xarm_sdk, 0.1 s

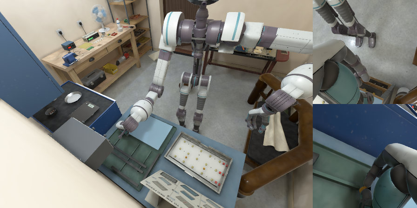R 643 -412 28, 1 -6 -100, -34 -94 5, 0, tips 24 44 133, 27 70 135, 9 53 85. L 417 460 204, 39 24 -89, 67 58 45, 25, tips 22 -36 153, 30 -81 154, 6 -81 155. Base. Camera 1038 142 992, -59 -33 -74, -38 92 -10
right.set_servo_cartesian([643.3, -411.9, 28.0, 176.9, -1.7, -19.8])
right.set_gripper_position(0)
right.move_thumb(24.1, 44.2, 133.4)
right.move_index(27.1, 70.3, 135.5)
right.move_middle(9.0, 53.4, 85.2)
left.set_servo_cartesian([417.4, 460.4, 204.1, 152.9, 3.9, 128.9])
left.set_gripper_position(177)
left.move_thumb(21.5, -35.6, 153.1)
left.move_index(29.5, -80.8, 154.5)
left.move_middle(6.2, -80.7, 154.9)
base.move(0.0, 0.0, 0.0)

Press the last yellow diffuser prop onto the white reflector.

right.set_servo_cartesian([643.3, -411.9, 33.0, 176.9, -1.6, -19.9])
right.move_thumb(24.1, 46.4, 132.3)
right.move_index(27.0, 68.2, 135.0)
right.move_middle(9.0, 54.6, 83.5)
left.set_servo_cartesian([417.1, 460.5, 204.0, 152.9, 3.9, 128.9])
left.set_gripper_position(176)
left.move_thumb(21.5, -35.1, 153.1)
left.move_index(29.5, -80.9, 154.5)
left.move_middle(6.2, -80.8, 154.9)
base.move(-0.1, 0.0, 0.0)
